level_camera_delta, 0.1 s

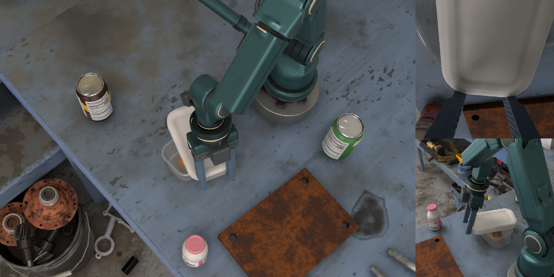R 46 851 314, 11 96 -24, 92 0 40, 46. Camera 2037, 3 91 42, 100 -3 0

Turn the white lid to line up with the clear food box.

R494481498500508500493
